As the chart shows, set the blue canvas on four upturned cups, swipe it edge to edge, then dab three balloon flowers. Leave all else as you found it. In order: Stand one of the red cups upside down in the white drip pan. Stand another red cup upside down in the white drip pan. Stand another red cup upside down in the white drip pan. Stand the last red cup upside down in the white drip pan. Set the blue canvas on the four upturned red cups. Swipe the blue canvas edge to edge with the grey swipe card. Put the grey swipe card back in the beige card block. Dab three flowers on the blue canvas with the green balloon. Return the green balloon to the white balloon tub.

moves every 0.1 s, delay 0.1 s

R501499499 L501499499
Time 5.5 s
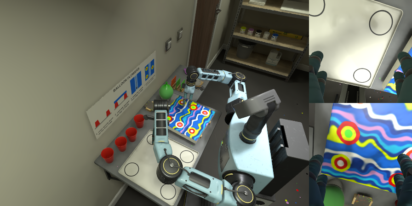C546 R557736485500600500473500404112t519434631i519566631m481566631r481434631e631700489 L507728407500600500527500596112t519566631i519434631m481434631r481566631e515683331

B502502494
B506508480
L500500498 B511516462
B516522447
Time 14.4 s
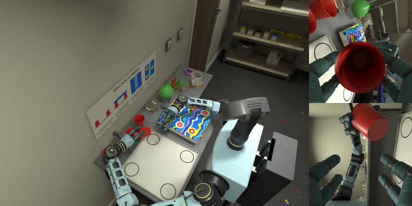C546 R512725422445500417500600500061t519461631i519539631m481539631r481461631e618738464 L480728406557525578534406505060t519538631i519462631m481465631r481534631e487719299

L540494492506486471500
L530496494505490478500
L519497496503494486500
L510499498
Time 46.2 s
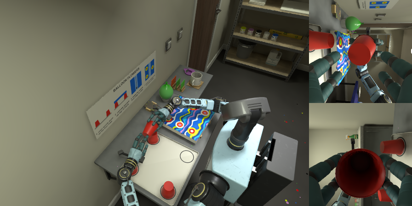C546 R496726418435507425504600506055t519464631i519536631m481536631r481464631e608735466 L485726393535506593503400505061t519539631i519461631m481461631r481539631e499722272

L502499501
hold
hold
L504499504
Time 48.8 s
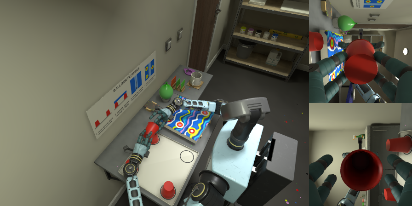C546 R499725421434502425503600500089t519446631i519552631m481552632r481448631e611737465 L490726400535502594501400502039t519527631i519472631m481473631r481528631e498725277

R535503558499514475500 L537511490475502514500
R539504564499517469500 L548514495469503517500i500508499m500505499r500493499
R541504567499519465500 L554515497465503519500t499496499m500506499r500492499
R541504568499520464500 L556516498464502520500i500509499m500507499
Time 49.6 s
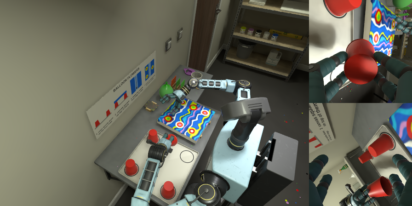C546 R522729462428549451562577486099t519442631i519558631m481558631r481443631e636704474 L521737397526570566534429562039t519527631i519473631m481473631r481527631e487704284

R541505571499521462500 L556517502463501522500
R541505571499521462500e492506503 L557518501463501521500e508468621
R540505570500521462500e472520508 L556521500465501521500
R539505570500521462500 L549525499470502518500
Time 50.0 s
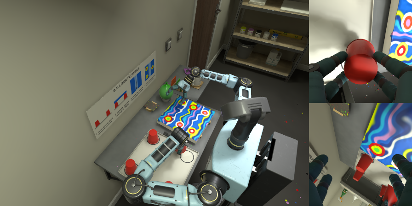C546 R534732485444575465582547469099t519442631i519558631m481558631r481442631e636700474 L538743397508594532547468582039t519527631i519473631m481473631r481527631e482697318

R538506568500521462500 L540530499476502514500
R534506561499519465500 L526532498484502509500t500496499i500507499m500505499r500494499
R529504550500516469500 L515531498t500497499i500506499m500504499r500495499
R520502534500512477500 L506524498
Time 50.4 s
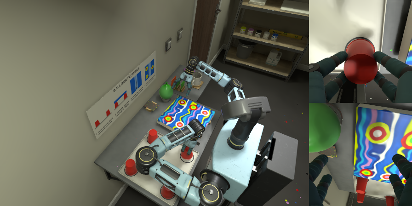C546 R547734507469591473586514450099t519442631i519558631m481558631r481442631e624706477 L549753397493600506551498586039t519527631i519472631m481473631r481527631e492692345

R513501520501507485500 L503516498499500500500
R507500510501504492500 L501508498
hold
Li500507499r500494499
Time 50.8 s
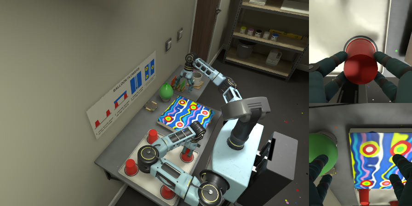C546 R551735514483595476582500443099t519442631i519558631m481558631r481442631e615705478 L550758397492600505551500586039t519527630i519472631m481473631r481527631e494695348

Li500508498m500506499r500493498
Lt499496499r500492498
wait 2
Lt500496500r500493499
R500499498
hold
R500499498
hold
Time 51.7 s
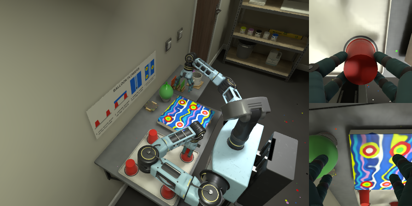C546 R551735515483596476582500443099t519442631i519558631m481558631r481442631e614705478 L550758397493600505551500586039t519527630i519473631m481473631r481527631e494695348

hold
L500500499500500500500
hold
hold
hold
L500500499
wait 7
Li500507499m500505499r500494499
Lt500499500i500503500m500502500r500498500
Lt500501500i500499500m500499500r500501500
Lt500503500i500497500m500497500r500503500
Lt500505500i500495500m500495500r500505500
Lt500509500i500491500m500490500r500509500
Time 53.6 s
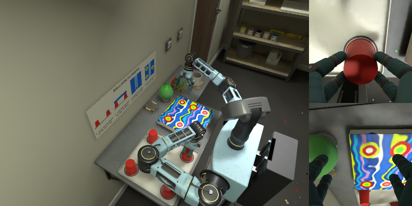C546 R551735515483596476582500443099t519442631i519558631m481558631r481442631e614705478 L550758397492600504551500586043t519530631i519470631m481471631r481529631e494695348

Li500493500m500492500
Lt500504500i500496500r500505500
L501498498t500504500i500496500m500495500r500505500
L501494499t500515500i500485500m500485500r500515500
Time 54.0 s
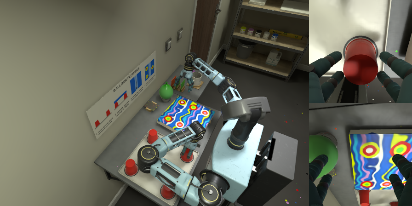C546 R551735515483596476582500443099t519442631i519558631m481558631r481442631e614705478 L550758397493600505551500586058t519537631i519463631m481463631r481537631e494695348

R501499499 L500488499500501500500t500520500i500479500m500479500r500521500
L495479504501506500500r500517500
R501499500 L488471509502512500500
L477469519504522501500
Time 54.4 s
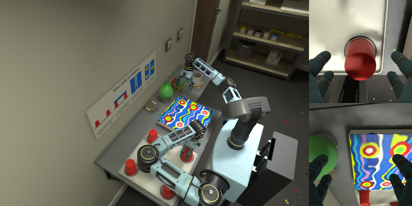C546 R551735515483596476582500443099t519442631i519558631m481558631r481442631e614705478 L549754398493600505554500584096t519556631i519444631m481444631r481556631e494693348

R501499499 L467472527505531501500
L459477534506539501500
L455481537506543501500
L453485539507544502500
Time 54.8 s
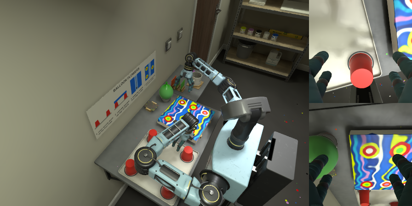C546 R551735515483596476582500443099t519442631i519558631m481558631r481442631e614705478 L539745407495599512578496562099t519558631i519442631m481442631r481558631e491690344

L452489540507545502500
L451494540508545502500
L451499541508545502500
L451503541508545502500
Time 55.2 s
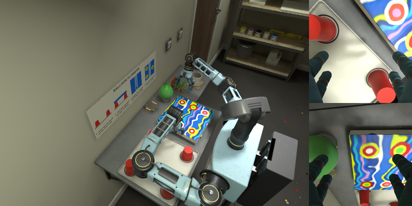C546 R551735515483596476582500443099t519442631i519558631m481558631r481442631e614705478 L524742420502598519598495518099t519558631i519442631m481442631r481558631e489691340

L451505541508545502500
L452507540507544502500
L455508538507542502500
L463507531506534502500
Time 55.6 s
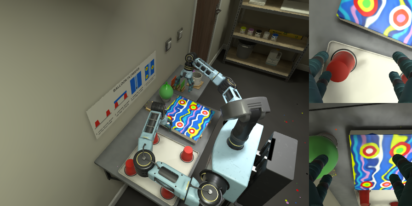C546 R551735515483596476582500443099t519442631i519558631m481558631r481442631e614705478 L509743433511597523595496469099t519558631i519442631m481442631r481558631e491694343

L473505523505526502500
L484503513504516501500
hold
hold
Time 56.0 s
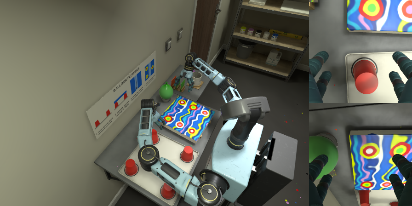C546 R551735515483596476582500443099t519442631i519558631m481558631r481442631e614705478 L500745440517596523583499444099t519558631i519442631m481442631r481558631e495697350

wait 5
L500499498
hold
hold
L500499498 B497499500
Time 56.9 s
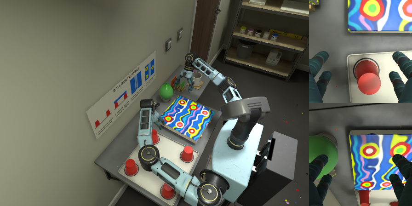C546 R551735515483596476582500443099t519442631i519558631m481558631r481442631e614705478 L499745441517596524582500443099t519558631i519442631m481442631r481558631e496697351

B486496500
B471491501
B456487501
B448485501
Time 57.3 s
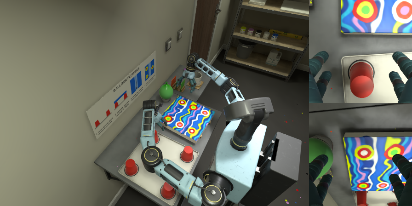C546 R558735513484596476582499443099t519442631i519558631m481558631r481442631e620705477 L506745439518595524582499443099t519558631i519442631m481442631r481558631e501697349

B447485501
B454486501
B467490501
B483495500
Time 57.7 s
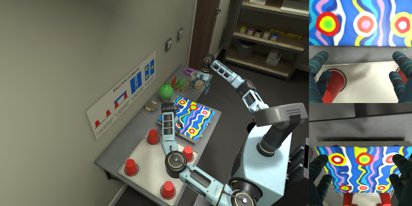C546 R580734507483596476582500443099t519442631i519558631m481558631r481442631e641705472 L529744433517596524582500443099t519558631i519442631m481442631r481558631e522697343

hold
hold
hold
hold
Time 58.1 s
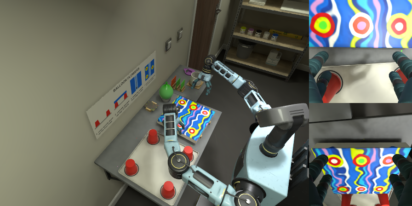C546 R581735507484596476582500443099t519442631i519558631m481558631r481442631e644705471 L529745432517595524582499443099t519558631i519442631m481442631r481558631e527697342

hold
hold
hold
hold
